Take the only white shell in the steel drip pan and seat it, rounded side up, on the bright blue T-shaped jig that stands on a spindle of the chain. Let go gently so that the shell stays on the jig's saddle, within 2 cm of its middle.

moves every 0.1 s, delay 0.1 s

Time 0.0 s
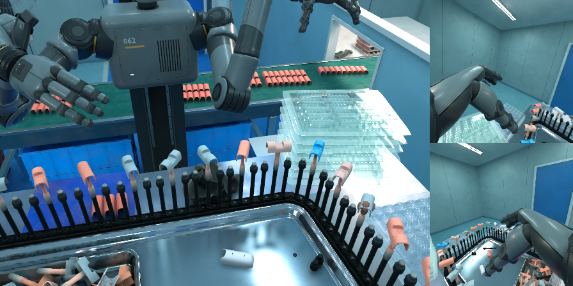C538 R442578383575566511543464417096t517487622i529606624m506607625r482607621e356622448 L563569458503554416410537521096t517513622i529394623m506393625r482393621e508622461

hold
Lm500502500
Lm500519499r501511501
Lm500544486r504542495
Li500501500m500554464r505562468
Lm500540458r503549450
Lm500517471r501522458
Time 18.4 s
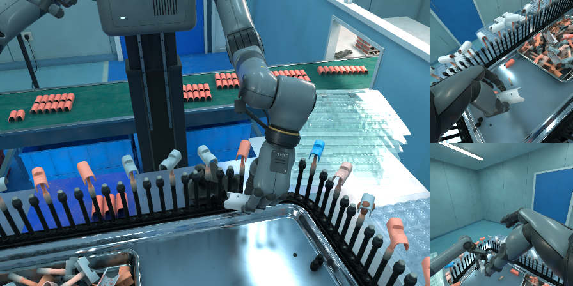C538 R442533383575566511543464417096t517487622i529606623m506607625r482607621e356576449 L512630371472593522503478597012t517474624i525434625m506455564r486457556e519592471

Le524493505
L501499500e524490504
L501498499500499500500e523487503
L504492502500496500500e519492505
L506484504500492501500e514499507
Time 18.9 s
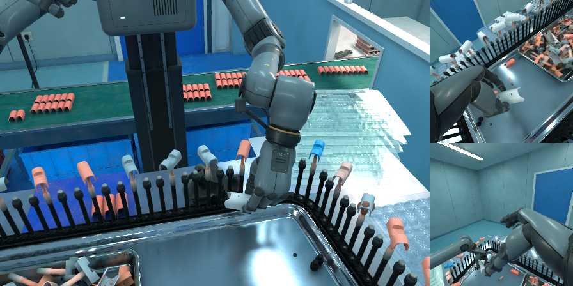C538 R442533383575566511543464417096t517487622i529606623m506607625r482607621e356576449 L513629371472594522500477597012t517474624i525434625m506455564r486457556e531587474

L511480508500489501500
L517480511500486501500
L522482513500483501500
L524485515500482500500
L526487517500482500500
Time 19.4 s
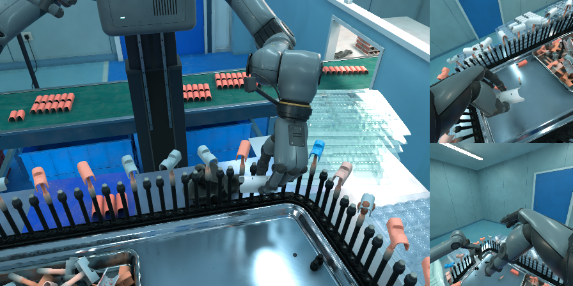C538 R442533383575566511543464417096t517487622i529606623m506607625r482607621e356576449 L522619376466593513474478594012t517474624i525434625m506455564r486457556e539590481

L526489518501482501500
L526490518501482501500
L527491517500482500500
L527493517500482500500
L528494518501482501500
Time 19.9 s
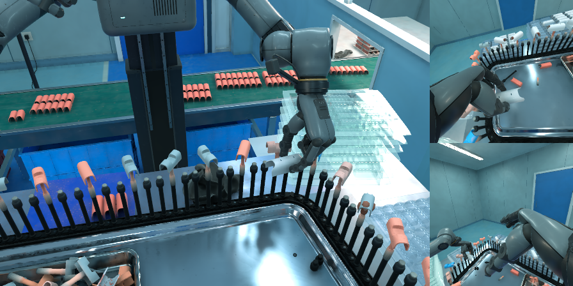C538 R442533383575566511543464417096t517487622i529606623m506607625r482607621e356576449 L536614385463593500444478580012t517474624i525434625m506455564r486457556e545595491

L528495519501482501500
L528496519501482500500
L528497520500482500500
L528498520500482500500
L527500520500482500500
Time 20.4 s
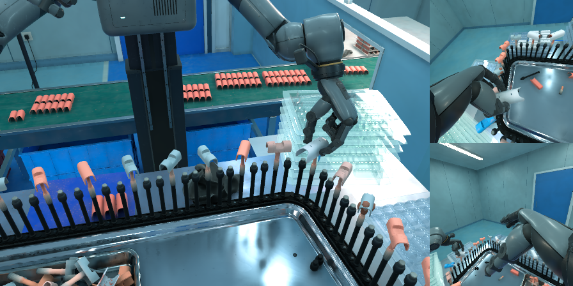C538 R442533383575566511543464417096t517487622i529606623m506607625r482607621e356576449 L550612394464593489422477559012t517474624i525434625m506455564r486457556e548597498

L528502520500482500500
L526504519500484500500
L523506518501485500500
L518506515501488500500e504502512
L514507512500491500500
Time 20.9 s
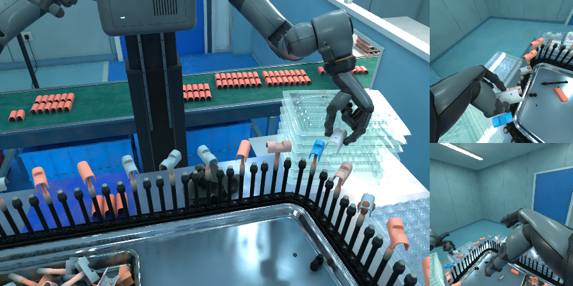C538 R442533383575566511543464417096t517487622i529606623m506607625r482607621e356576449 L565614405469592478408476531012t517474624i525434625m506455564r486457556e551600507

L508505507500495500500
hold
hold
L499500500
hold
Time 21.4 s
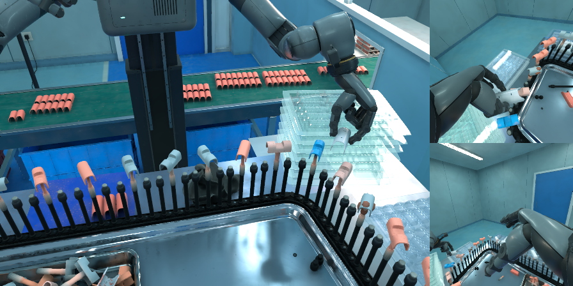C538 R441533383575566511543464417096t517487622i529606623m506607625r482607621e356576449 L567616407470592476406476526012t517474624i525434625m506455564r486457556e551601508

hold
L495502506500499500500
L489504512500498500500
L485506516500498500500
L485507516500498500500
L487510515
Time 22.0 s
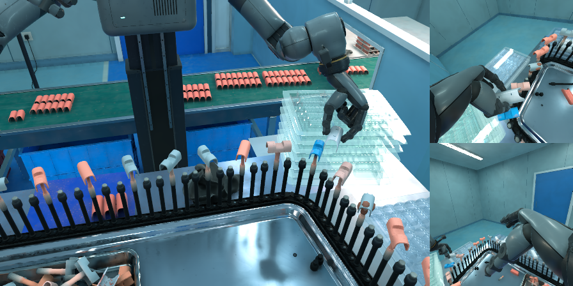C538 R442533383575566511543464417096t517487622i529606623m506607625r482607621e356576449 L562617412471592475406477524012t517474624i525434625m506455564r486457556e549605514

L489513512501499500500
L493515507
L496516503
L499516501
L500514501
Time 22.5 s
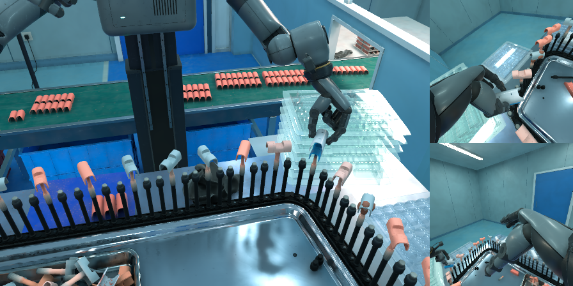C538 R442533383575566511543464417096t517487622i529606623m506607625r482607621e356576449 L558625416471593476405476523012t517474624i525434625m506455564r486457556e547608518

L500511501
L500509500
L500507500
L500505500
L500503500
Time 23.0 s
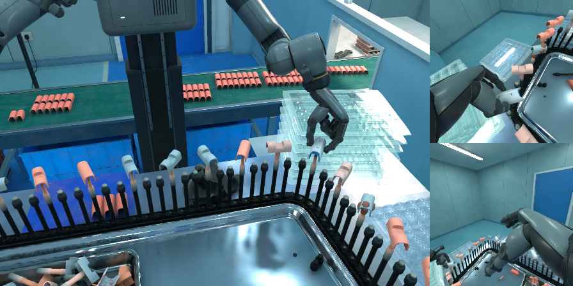C538 R442533383575566511543464417096t517487622i529606623m506607625r482607621e356576449 L558630416471593476405476523012t517474624i525434625m506455564r486457556e546609520

hold
hold
hold
Lt502495499i499506498
Lt501498500i500502500
Lt500501500i500499500
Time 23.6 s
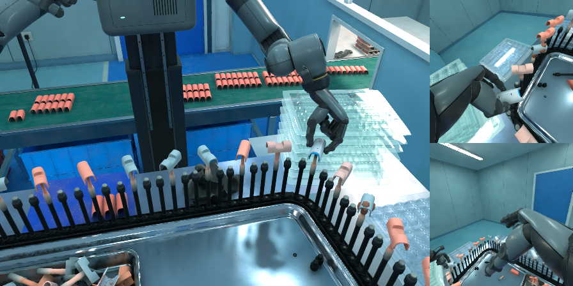C538 R441533383575566511543464417096t517487622i529606623m506607625r482607621e356576449 L558630416471593475405477523013t517474624i525434624m506455564r486457556e546609520

Li500498500
Lt500502500i500498500
Lt500502500i500498500
Lt500506500i501494500m500500502r500501502
Lt500506500i501494500m500501505r500501505
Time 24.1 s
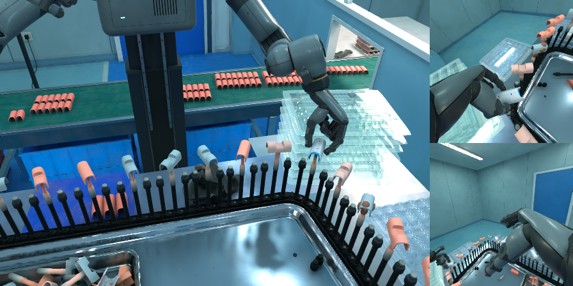C538 R442533383575566511543464417096t517487622i529606623m506607625r482607621e356576449 L558631416471593476405476523017t517477624i526431625m506455564r486457556e546609520

Lt500504500m500502507r500501505
Lm500501507r500501505
L500498500m500500505r500501505
L500491500m500499503r500501505
L500483500t500502500i500498500e505495496
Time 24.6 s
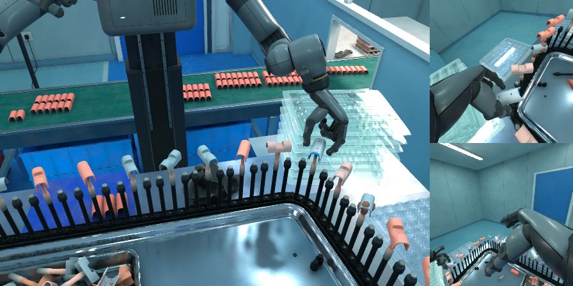C538 R442533383575566511543464417096t517487622i529606623m506607625r482607621e356576449 L558629416471593476405476522024t517482624i526426625m506456574r487459565e546609519

L501473500t500508500i501492500m500500501e507492494
L502466501t500513500i501487500m500500501e507491491
L506461502t500515500i501486500e508489489
L511459503
L518463504500500500500
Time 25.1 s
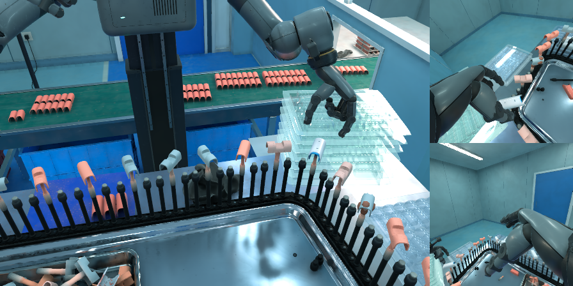C538 R441533383575566511543464417096t517487622i529606623m506607625r482607621e356576449 L561611417471593475405477522048t516498624i528410625m506456575r487460567e551604515

L522470504
L521478505
L518485504
L510492502
L503497501
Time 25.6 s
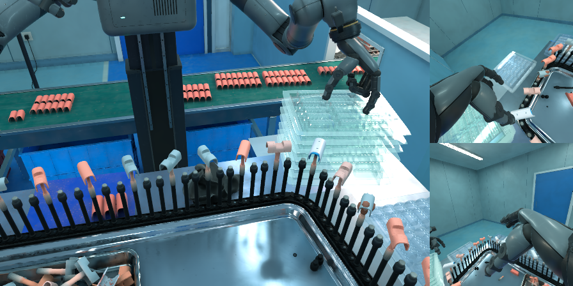C538 R442533383575566511543464417096t517487622i529606623m506607625r482607621e356576449 L571601419471593475405476522051t516500624i528409625m506456575r487460567e554599513

hold
hold
hold
hold
hold
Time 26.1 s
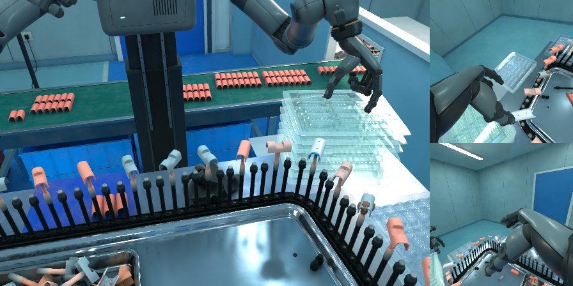C538 R442533383575566511543464417096t517487622i529606623m506607625r482607621e356576449 L571601419471593475405477522051t516500624i528409625m506456575r487460567e554599513

hold
hold
hold
hold
hold
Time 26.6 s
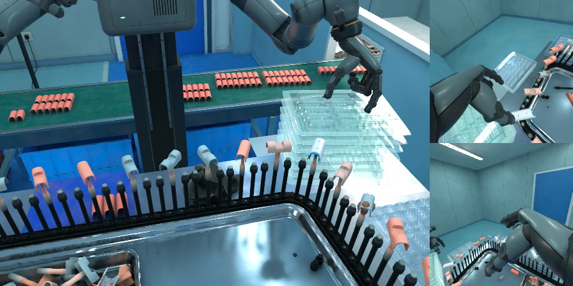C538 R442533383575566511543464417096t517487622i529606623m506607625r482607621e356576449 L571601419471593475405477522051t516500624i528409625m506456575r487460567e554599513

done
